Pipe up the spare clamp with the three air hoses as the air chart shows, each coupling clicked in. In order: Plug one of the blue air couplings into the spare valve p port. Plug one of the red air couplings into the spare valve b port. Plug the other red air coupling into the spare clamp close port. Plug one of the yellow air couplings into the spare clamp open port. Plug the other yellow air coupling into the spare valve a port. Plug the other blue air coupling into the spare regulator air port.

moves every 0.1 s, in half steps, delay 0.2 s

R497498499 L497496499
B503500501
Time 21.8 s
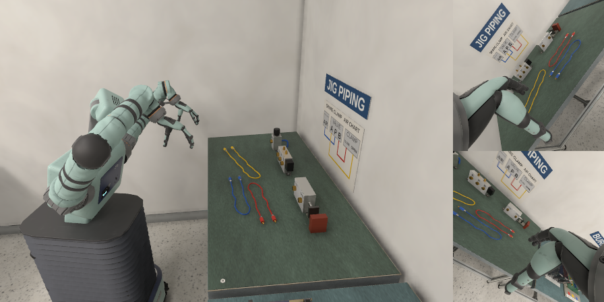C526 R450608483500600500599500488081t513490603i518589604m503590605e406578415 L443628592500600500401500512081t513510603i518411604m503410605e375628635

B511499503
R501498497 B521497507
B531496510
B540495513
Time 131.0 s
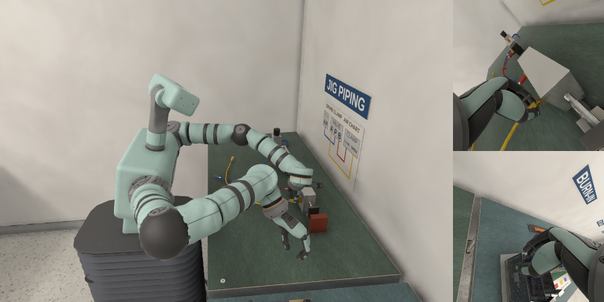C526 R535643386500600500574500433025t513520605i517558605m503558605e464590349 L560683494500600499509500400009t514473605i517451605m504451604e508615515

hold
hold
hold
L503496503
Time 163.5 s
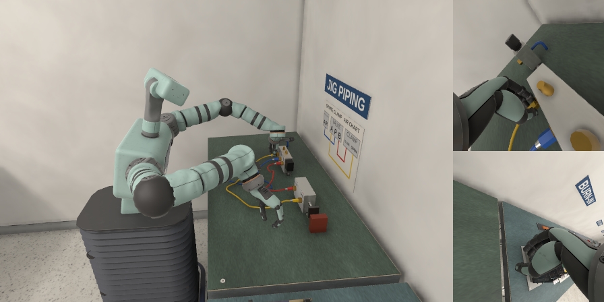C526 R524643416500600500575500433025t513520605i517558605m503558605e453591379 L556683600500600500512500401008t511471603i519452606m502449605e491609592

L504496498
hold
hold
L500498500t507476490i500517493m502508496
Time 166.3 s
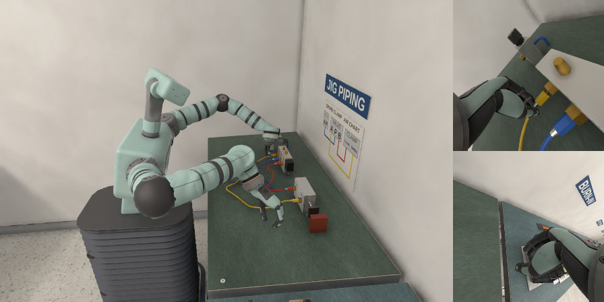C526 R524643416500600500575500433025t513520605i517558605m503558605e453591379 L549684600500600500506500400003t512470606i518454605m503456607e487605598

L498496501t503477492i499513496m501506496
L501494502i498513495m500507496
L507494501m500508496
L513496501t503475490i498514494m501509495
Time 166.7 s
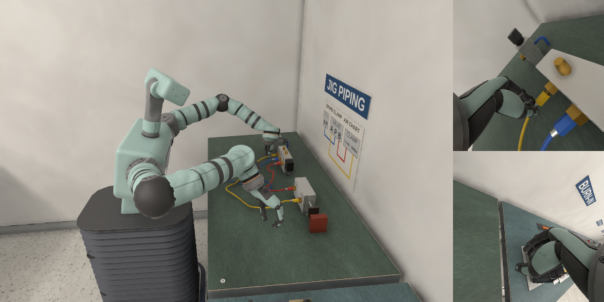C526 R524643416500600500575500433025t513520605i517558605m503558605e453591379 L549684600500600500506500400000t512470606i518457606m503456606e487605598

L519496503t504471487i500517492m502510494
L523496503t505468485i499519491m502511494
L524496500t506466483i498521489m500512493
Lt508463481i498523488m498513493
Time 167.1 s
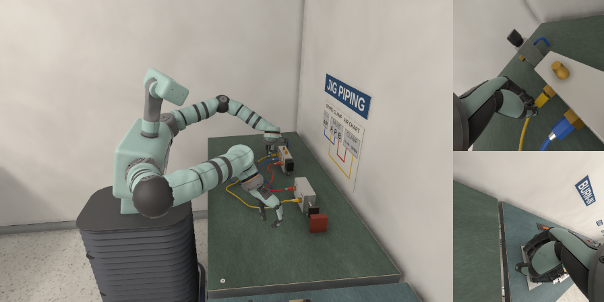C526 R524643416500600500575500433025t513520605i517558605m503558605e453591379 L550684601499600500507500400000t510469605i517457606m505457606e488606597

L511494500t508462479i497523487
L500494500t509462479m500513492
L495494498
L492494497
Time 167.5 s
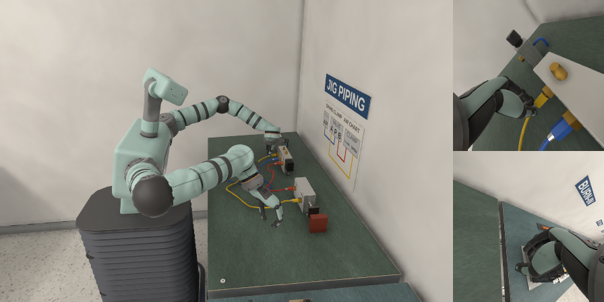C526 R524643416500600500575500433025t513520605i517558605m503558605e454590379 L550684601499600500506500400000t508468605i518458605m504457606e488607596

L493494499
L495494498
hold
hold
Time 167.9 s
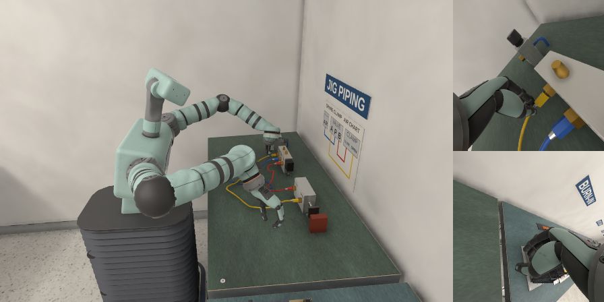C526 R524643416499600500574500433025t513520605i517558605m503558605e453591379 L550684600500600500506500400000t509467605i518458605m504457606e487605598

L503494501
L511494504
L513494505
L515492504
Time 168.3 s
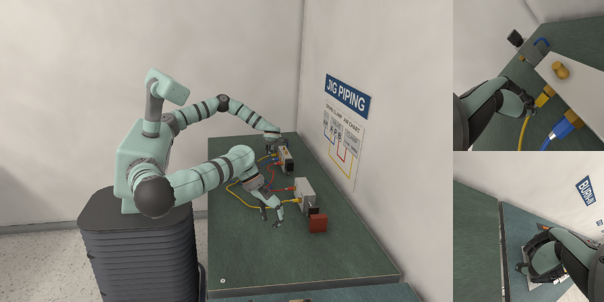C526 R524643416500600500575500433025t513520605i517558605m503558605e453591379 L550684601499600500507500400000t509467605i518458605m504457606e487605598

hold
hold
hold
hold
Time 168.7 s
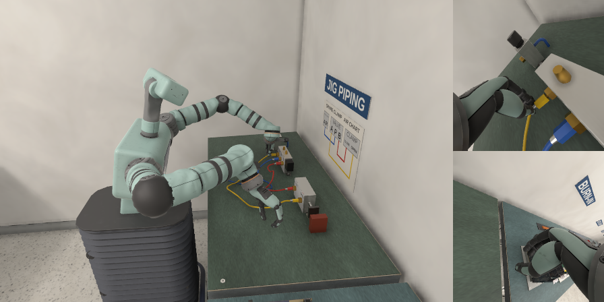C526 R524643416500600500575500433025t513520605i517558605m503558605e453590379 L550683601499600500507500400000t507466604i518458605m504456606e488606597

L510494498
L511494495
L510494493
L510494493
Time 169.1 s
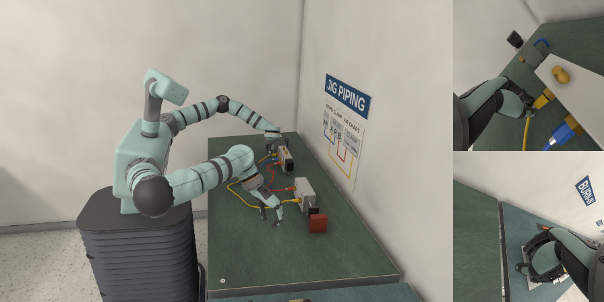C526 R524643416500600500575500433025t513520605i517558605m503558605e454590379 L550684601499600500507500400000t506468605i518458605m504455606e488606597

L510494493
hold
hold
hold
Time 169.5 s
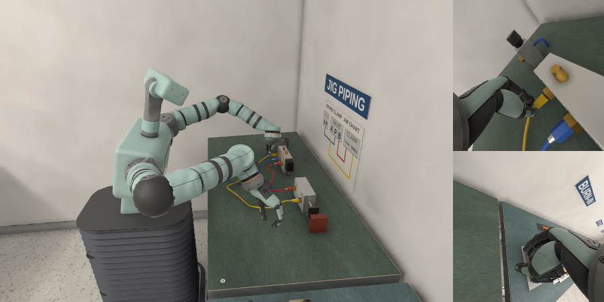C526 R524643416500600500575500433025t513520605i517558605m503558605e454590379 L550684601499600500507500400000t506468605i518458605m504455606e488607596

hold
L513492494
hold
L513492494
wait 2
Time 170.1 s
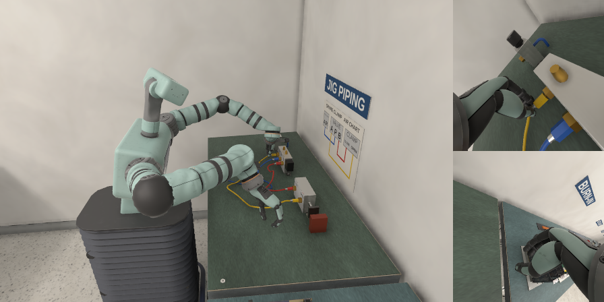C526 R524643416500600500575500433025t513520605i517558605m503558605e454590379 L551683601499600500507500400000t506468605i518458606m504455606e488607596

hold
hold
hold
L503492497
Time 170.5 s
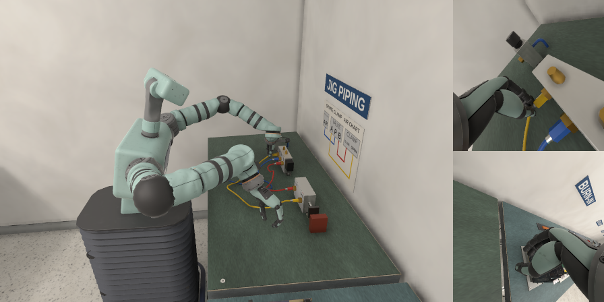C526 R524643416500600500575500433025t513520605i517558605m503558605e453590379 L551684601499600500507500400000t506468605i518458606m504455606e489607596

L496492495
L489494494
L485494496
hold
L488492497
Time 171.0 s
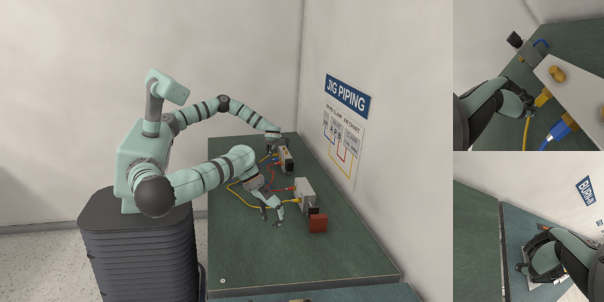C526 R525643416499600500575500433025t513520605i517558605m503558605e453591379 L551684600500600500507500400000t506468605i518458606m504455606e488605597

hold
L490494498
Lt511463480m500515493
L495496498t509473487i498514492m500508495
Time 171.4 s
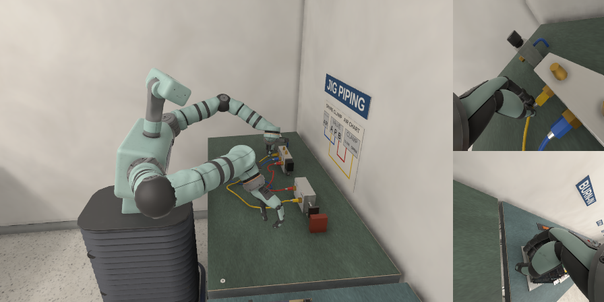C526 R525643416499600500575500433025t513520605i517558605m503558605e453591379 L550683600500600500507500400000t506468605i518458606m504455606e487605598

L497496499t507494496i500496499m499496498
Lt506509499i500485500m499488499
L494490501t507512500i500485500m499487501
L492474501t504513501i500487500m500489501
L484460498500496500500t501507501i500495500m500496501
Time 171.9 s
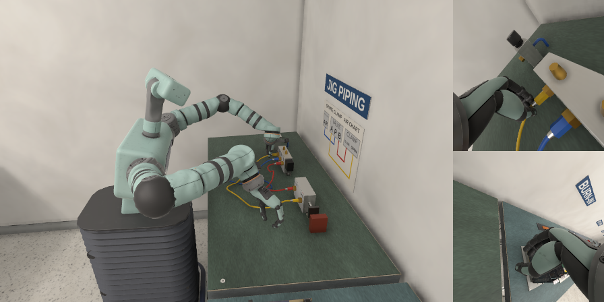C526 R524643416500600500575500433025t513520605i517558605m503558605e453591379 L550683600499600500507500400005t510469604i518453605m504451604e488605597

L464458488500480500500t500502500i500499500
L443462475500462500500t499499500
L429474468500448500500
L425488465500438500500
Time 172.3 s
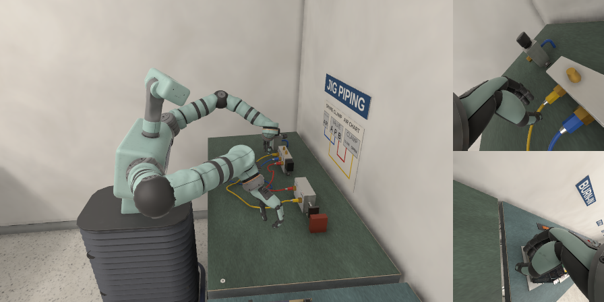C526 R524643416499600500575500433025t513520605i517558605m503558605e453591379 L546677599500600500513500401027t513481605i518441605m503441606e485600599

L428496466499432503500
L431498467499430503500
L433498468499430503500
L435498472499428503500
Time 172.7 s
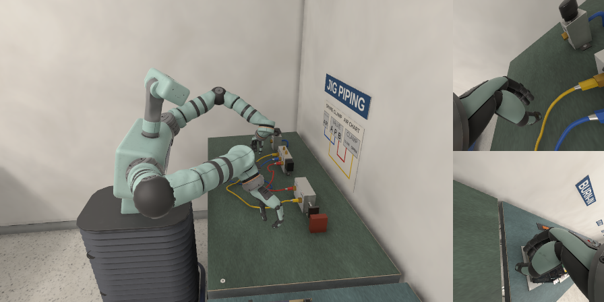C526 R524643416500600500575500433025t513520605i517558605m503558605e453591379 L531673591501600500555500416025t513479605i518442605m503442606e483597600

L437498471499428503500
L439498472498428501500
L439498472498428501500
L438498473499428503500
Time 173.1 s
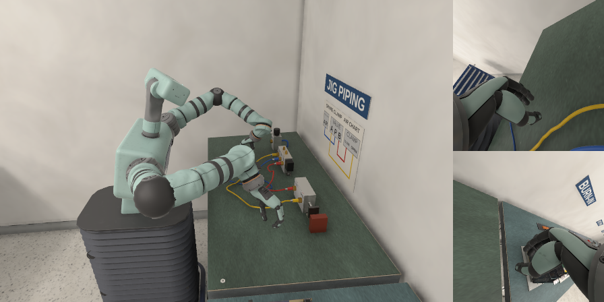C526 R524643416499600500575500433025t513520605i517558605m503558605e453591379 L517674585501600500590500456025t513479605i518442605m503442606e480599606

L438498473499430503500
L437498471498428501500
L433498468498428501500
L431498467499430503500
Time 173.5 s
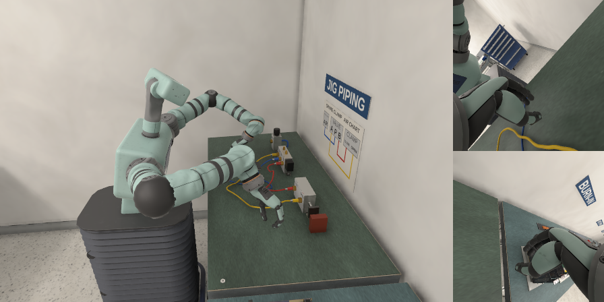C526 R524643416499600500575500433025t513520605i517558605m503558605e453591379 L504674579501600501600499508025t512479605i518442605m503442606e472604617

L428502466499432503500
L428504466498438501500
L431506467498446501500
L439506470498458501500
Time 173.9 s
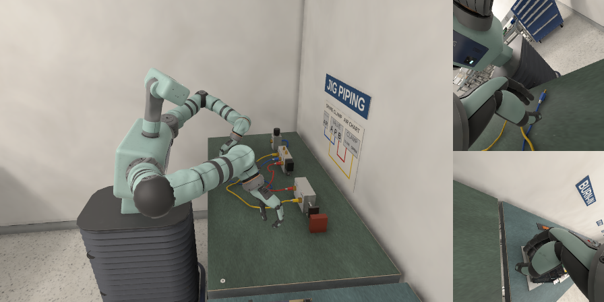C526 R524643416499600500575500433025t513520605i517558605m503558605e453591379 L489674571500600501582499558025t512479605i518442605m503442606e457607627

L461504480498476501500
hold
L497498499
hold
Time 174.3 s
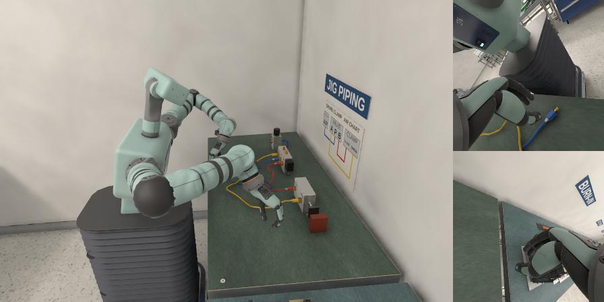C526 R524643416500600500575500433025t513520605i517558605m503558605e453590379 L477676566500600501560499580025t513479605i518442605m503442606e446606631

L498502501t500501500i500499500m500499500
L500528500502496499500
L500552500503492497500
L501560502505492496500
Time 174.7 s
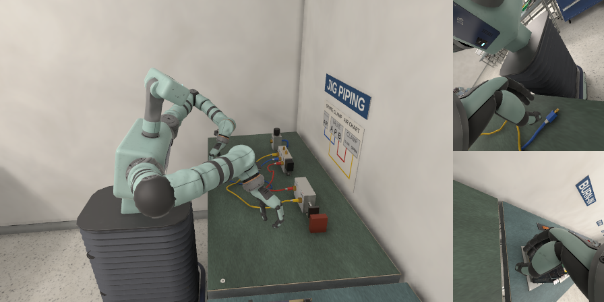C526 R524643416499600500575500433025t513520605i517558605m503558605e453591379 L477676566500600500560500580025t513479605i518442605m503442606e446606631

L500556500505494496500
L499544498
L497534499
L498518501
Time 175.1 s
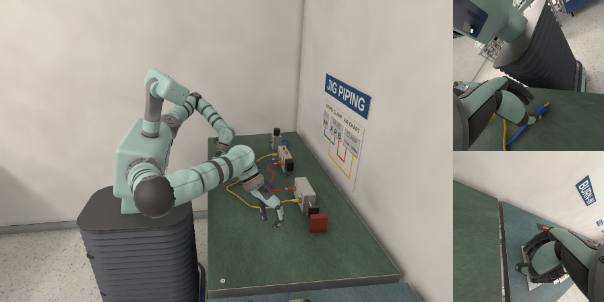C526 R524643416499600500575500433025t513520605i517558605m503558605e453591379 L477689566502600503555496583027t512480605i518441605m503441606e450611631

hold
hold
Lm500499500
Lt500497500i500502500m500503500
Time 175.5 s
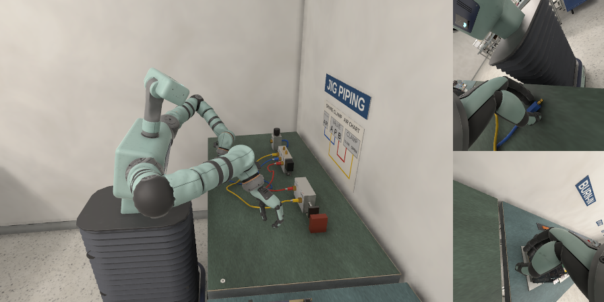C526 R524643416500600500575500433025t513520605i517558605m503558605e453590379 L477693566502600503555496583026t512480605i518441605m503441605e451613631

Lt500494500i500504500m500505500
hold
Lt500495500i500504500m500505500
Lt500495500i500505500m500505500
Lt500495500i500505500m500505500
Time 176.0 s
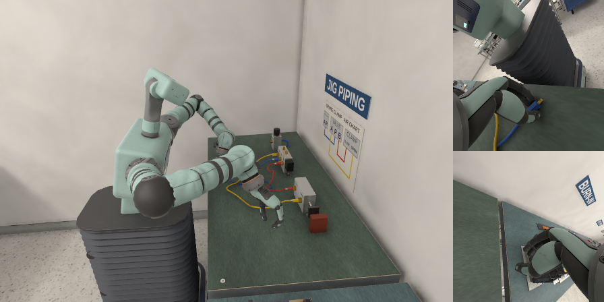C526 R524643416500600500575500433025t513520605i517558605m503558605e453590379 L477693565502600503555496583020t512476605i518442605m503445605e451613631

Lt500500499i500506500m500501500
Lt500501499i500507499m500500499
Li500508499
Li500509499
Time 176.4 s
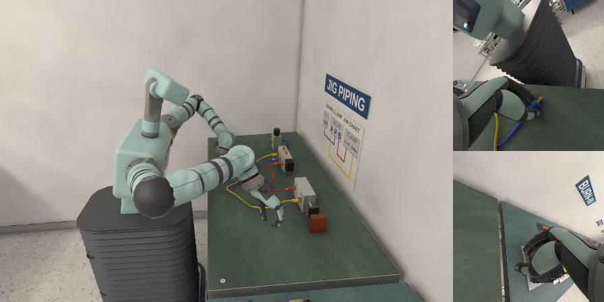C526 R524643416500600500575500433025t513520605i517558605m503558605e453590379 L477693565502600503555496583015t513473605i518443606m503448606e451613631

Lt500501500
Li499510498
Li499511498
hold
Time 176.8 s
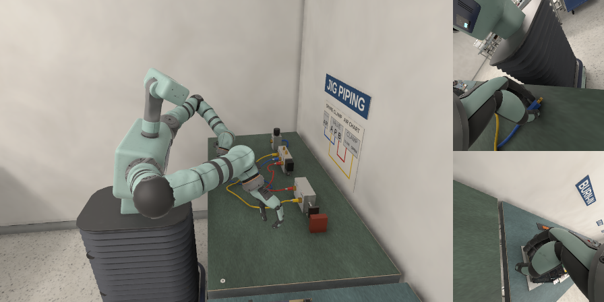C526 R524643416500600500575500433025t513520605i517558605m503558605e453590379 L477693565502600503555496583016t513475604i519445607m503448605e451613631

Li500510498
Li500508499m500499500
Lt501493498i499508497m500502499
Lt502485496i499512495m500504499
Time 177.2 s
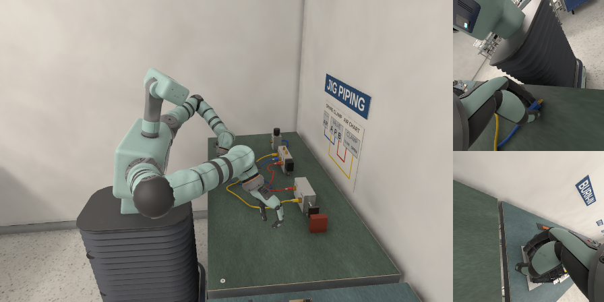C526 R524643416500600500575500433025t513520605i517558605m503558605e454590379 L477693565502600503555496583014t512476604i518450607m503448605e451613631

L500502504t502481494i498515493m500506498
L500490504
L499478503t502483494i499515494
L498462501496500502500
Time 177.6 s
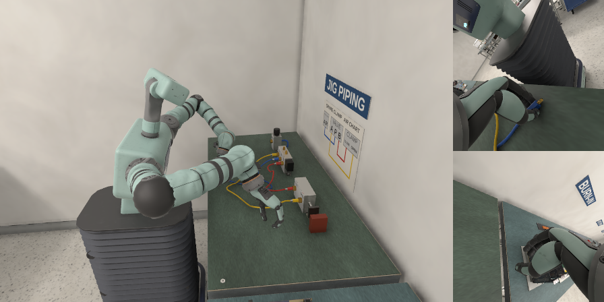C526 R524643416500600500575500433025t513520605i517558605m503558605e453591379 L477693565502600503555496583010t513473604i518451606m503450604e451613631

L498454501494500505500
L497452499495500504500
L497456499
L498472501
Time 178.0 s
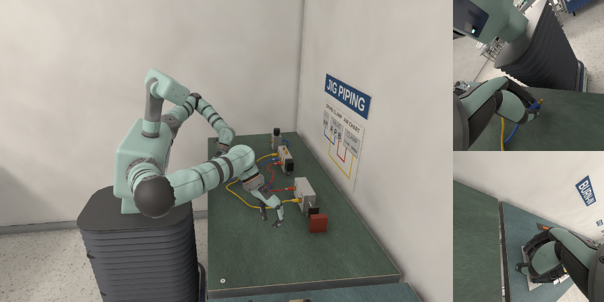C526 R524643416500600500575500433025t513520605i517558605m503558605e453591379 L477687566501600501555499583010t512474604i519453606m503450604e448610632

hold
hold
hold
hold
